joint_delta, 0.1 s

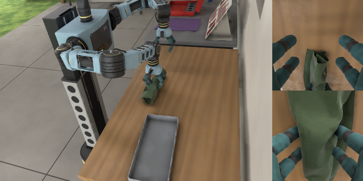R joints 99 20 -107 106 -86 74 84, 398 -15 45, 0 1 -100, -100 0 0, 42, tips 18 -28 131, 19 30 131, -19 29 132, -19 -27 131. L joints 101 63 -93 124 -82 92 61, 393 214 140, 0 -1 -100, 100 0 0, 58, tips 19 37 131, 19 -37 131, -19 -37 131, -19 37 131. Torso joints 678. Base. Camera 730 -938 797, -34 70 -62, 93 35 -11

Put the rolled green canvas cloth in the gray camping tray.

R544565532518547547449485t500507499i500489498m500489498r500509498 L500500500501499500501501t500500500i500499500m500500500r500500500 B500500500
